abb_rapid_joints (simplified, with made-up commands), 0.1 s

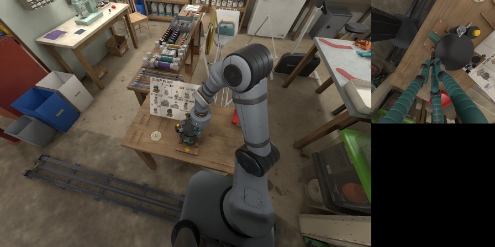R joints 2 -52 27 130 -8 28 54, 397 211 215, 0 -1 -100, 18 98 -1, 15. Torso joints 913. Base. Head 15 57. Camera 7 186 914, 52 14 -84, 25 -97 0
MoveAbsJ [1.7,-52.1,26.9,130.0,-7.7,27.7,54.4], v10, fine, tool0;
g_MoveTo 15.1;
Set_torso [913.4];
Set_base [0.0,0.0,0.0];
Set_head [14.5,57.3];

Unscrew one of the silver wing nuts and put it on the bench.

MoveAbsJ [3.6,-54.4,27.6,128.4,-7.3,28.7,23.8], v100, fine, tool0;
g_MoveTo 0.0;
Set_base [0.0,0.2,0.0];
